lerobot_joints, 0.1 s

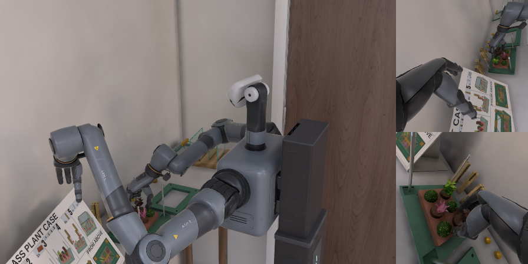R joints 64 46 -72 125 43 -67 57, 484 58 67, 1 0 -100, 77 63 1, 42, tips 17 17 124, 26 76 125, 6 75 125, -13 40 66. L joints 16 81 32 110 107 -100 -9, 450 399 333, 1 -1 -100, -76 64 -1, 96, tips 17 13 122, 29 -106 123, 6 -107 125, -18 -107 121. Torso joints 574. Camera -452 1290 1015, 44 -81 -39, -88 -47 -3
{"right_j1.pos": 64.3, "right_j2.pos": 46.4, "right_j3.pos": -71.6, "right_j4.pos": 125.5, "right_j5.pos": 43.2, "right_j6.pos": -67.4, "right_j7.pos": 57.3, "right_grip.pos": 43, "right_thumb_x.pos": 17.2, "right_thumb_y.pos": 17.1, "right_thumb_z.pos": 123.6, "right_index_x.pos": 26.1, "right_index_y.pos": 75.5, "right_index_z.pos": 124.9, "right_middle_x.pos": 5.6, "right_middle_y.pos": 75.0, "right_middle_z.pos": 124.8, "right_ring_x.pos": -13.1, "right_ring_y.pos": 40.3, "right_ring_z.pos": 66.4, "left_j1.pos": 15.6, "left_j2.pos": 80.8, "left_j3.pos": 32.5, "left_j4.pos": 109.8, "left_j5.pos": 107.5, "left_j6.pos": -100.4, "left_j7.pos": -8.8, "left_grip.pos": 100, "left_thumb_x.pos": 16.9, "left_thumb_y.pos": 12.7, "left_thumb_z.pos": 121.9, "left_index_x.pos": 29.1, "left_index_y.pos": -106.0, "left_index_z.pos": 123.5, "left_middle_x.pos": 5.6, "left_middle_y.pos": -106.9, "left_middle_z.pos": 124.6, "left_ring_x.pos": -18.0, "left_ring_y.pos": -107.0, "left_ring_z.pos": 121.0, "t1.pos": 573.6}

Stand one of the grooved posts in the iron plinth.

{"right_j1.pos": 67.6, "right_j2.pos": 47.7, "right_j3.pos": -69.5, "right_j4.pos": 126.8, "right_j5.pos": 47.9, "right_j6.pos": -69.0, "right_j7.pos": 57.3, "right_grip.pos": 43, "right_thumb_x.pos": 17.1, "right_thumb_y.pos": 18.2, "right_thumb_z.pos": 123.5, "right_index_x.pos": 26.5, "right_index_y.pos": 76.1, "right_index_z.pos": 124.9, "right_middle_x.pos": 5.6, "right_middle_y.pos": 75.1, "right_middle_z.pos": 124.7, "right_ring_x.pos": -13.2, "right_ring_y.pos": 40.3, "right_ring_z.pos": 66.3, "left_j1.pos": 15.7, "left_j2.pos": 80.9, "left_j3.pos": 32.5, "left_j4.pos": 109.8, "left_j5.pos": 107.5, "left_j6.pos": -100.4, "left_j7.pos": -8.8, "left_grip.pos": 100, "left_thumb_x.pos": 16.9, "left_thumb_y.pos": 12.7, "left_thumb_z.pos": 122.0, "left_index_x.pos": 29.1, "left_index_y.pos": -106.0, "left_index_z.pos": 123.5, "left_middle_x.pos": 5.6, "left_middle_y.pos": -106.9, "left_middle_z.pos": 124.6, "left_ring_x.pos": -18.0, "left_ring_y.pos": -107.0, "left_ring_z.pos": 121.0, "t1.pos": 572.9}
